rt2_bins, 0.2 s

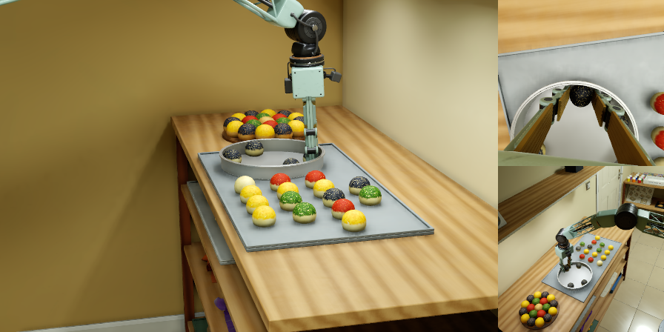R 1077 238 43, 5 1 -100, -26 -97 -2, 53. Base. Camera 520 -1830 630, 18 94 -28, 98 -19 -2

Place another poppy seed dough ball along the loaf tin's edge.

0 128 128 143 128 128 128 179 128 128 128
